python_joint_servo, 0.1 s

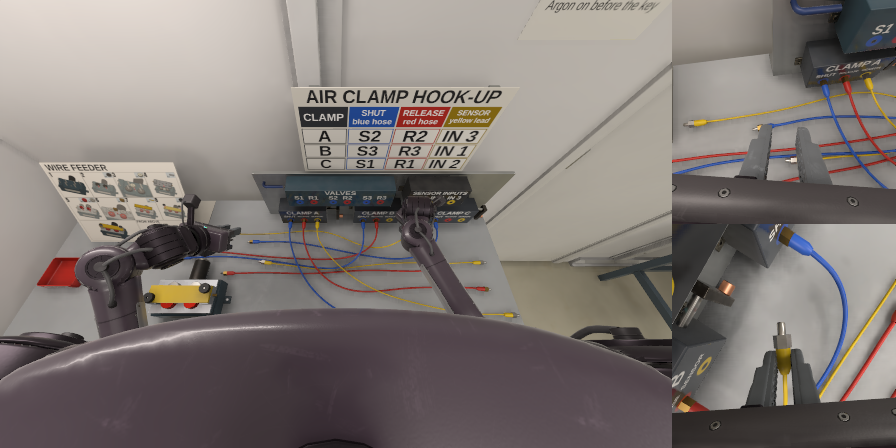R joints 2 15 -20 95 31 -86 43, 478 -259 93, 17 -23 -96, -81 -59 0, 12. L joints -19 12 31 128 -78 -48 52, 417 292 226, 60 -16 -78, -26 -97 0, 23. Torso joints 934. Base. Head 0 60. Camera 120 1 778, 50 0 -87, 0 -100 0
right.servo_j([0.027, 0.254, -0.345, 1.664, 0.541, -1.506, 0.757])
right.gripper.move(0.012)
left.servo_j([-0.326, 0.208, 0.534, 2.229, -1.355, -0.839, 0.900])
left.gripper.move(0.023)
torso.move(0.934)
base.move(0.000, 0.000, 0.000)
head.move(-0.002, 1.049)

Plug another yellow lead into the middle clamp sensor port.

right.servo_j([-0.009, 0.235, -0.313, 1.703, 0.460, -1.477, 0.656])
right.gripper.move(0.000)
left.servo_j([-0.392, 0.230, 0.565, 2.232, -1.284, -0.741, 0.828])
head.move(-0.004, 1.046)
